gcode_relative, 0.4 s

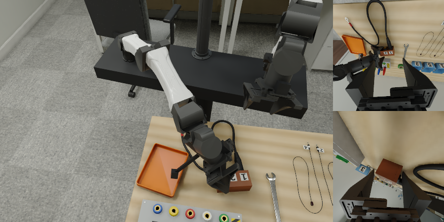R 506 194 27, 8 75 -66, -91 -22 -36, 75. L 345 243 204, 41 -8 -91, -19 97 -17, 75. Camera 854 154 754, -60 -23 -77, -31 95 -4

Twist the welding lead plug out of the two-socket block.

T1 G91 G1 X-3.3 Y-1.9 Z10.3 A0.5 B1.1 C-0.3 S43.3
T2 G91 G1 X0.6 Y-9.2 Z-1.6 A-0.2 B-0.5 C-0.5 S75.0
